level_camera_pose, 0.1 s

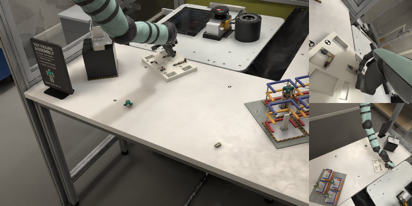R 10 823 1505, 29 94 19, -31 -9 95, 1, tips 15 33 108, 21 53 109, 5 45 63, -12 43 56, -28 40 51. Base. Camera 847, -5 59 81, 100 8 0
R503706626529594519469491595001t500500500i500500500m500500500r500500500l500500500 B500500500

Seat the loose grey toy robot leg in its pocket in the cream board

R502706626529594518469491595000t500503499i500497498r500499500
